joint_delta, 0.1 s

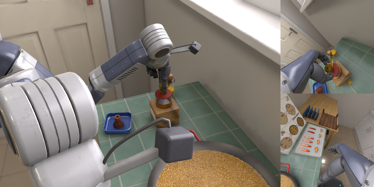R joints -55 83 66 108 -97 -87 44, 459 -256 279, 25 18 -95, -2 -98 -19, 96, tips 15 -12 123, 21 106 124, 4 106 125, -13 107 122, -28 104 102. L joints 10 44 -10 80 -33 -115 68, 539 348 158, 2 0 -100, -5 -100 0, 36, tips 16 -22 124, 24 -72 126, 7 -72 126, -10 -40 66, -22 -39 59. Torso joints 572. Base. Camera 481 -352 633, -3 81 -58, 100 -3 -8

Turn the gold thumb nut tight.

R500502499500499499499500 L394540659421362493553499t500500500i499500500r500500500l500500500 T499 B500500500
